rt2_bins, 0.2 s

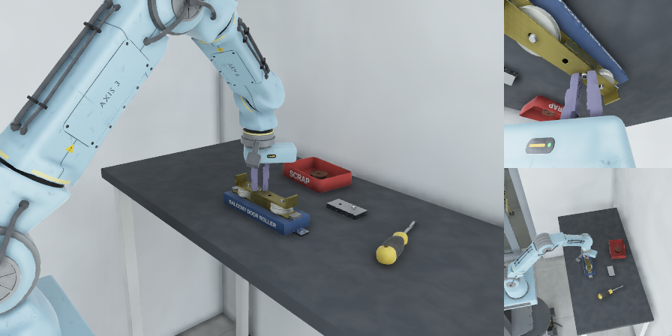R 580 97 64, 0 1 -100, -84 54 0, 10. Base. Camera 9 -577 412, 60 73 -33, 77 -63 1

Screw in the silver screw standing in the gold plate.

0 129 129 128 127 129 42 230 128 128 128
